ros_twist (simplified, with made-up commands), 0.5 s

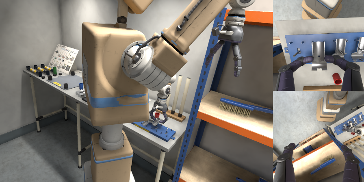R 364 -189 532, 0 0 -100, 0 100 0, 126, tips 0 -74 146, 0 74 147. L 341 150 66, 0 1 -100, -55 83 1, 27, tips 0 23 130, 0 -21 131. Base. Camera -172 -676 670, 35 85 -39, 94 -34 10

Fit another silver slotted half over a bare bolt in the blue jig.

right_twist: {linear: {x: 0.000, y: 0.000, z: 0.000}, angular: {x: 0.00, y: 0.00, z: 0.00}}
right_gripper: {position: 0.126}
right_thumb: {thumb_x: 0.000, thumb_y: 0.000, thumb_z: 0.000}
right_index: {index_x: 0.000, index_y: 0.000, index_z: 0.000}
left_twist: {linear: {x: 0.001, y: 0.000, z: -0.024}, angular: {x: 0.00, y: 0.00, z: 0.00}}
left_gripper: {position: 0.012}
left_thumb: {thumb_x: 0.000, thumb_y: 0.000, thumb_z: 0.000}
left_index: {index_x: 0.000, index_y: 0.000, index_z: 0.000}
cmd_vel: {linear: {x: 0.000, y: 0.000}, angular: {z: 0.000}}
